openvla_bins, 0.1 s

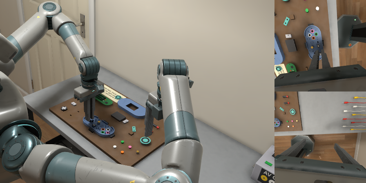R 77 166 991, -7 84 54, 58 47 -66, 128. L -214 115 1433, -7 84 54, -68 35 -64, 11. Base. Camera 945, 6 -84 -54

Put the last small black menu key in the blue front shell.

128 128 128 128 128 128 255 133 131 125 128 128 128 17 128 128 128
